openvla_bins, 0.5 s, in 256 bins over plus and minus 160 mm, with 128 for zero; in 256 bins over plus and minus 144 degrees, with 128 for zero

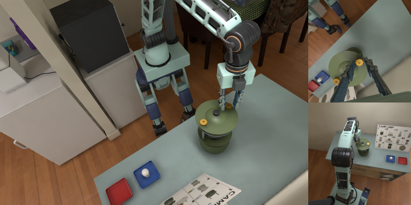R 280 4 703, 19 61 77, 98 -16 -11, 37. Base. Camera 1706, -20 -60 -77

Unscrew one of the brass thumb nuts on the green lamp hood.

127 127 128 139 162 170 68 128 128 128
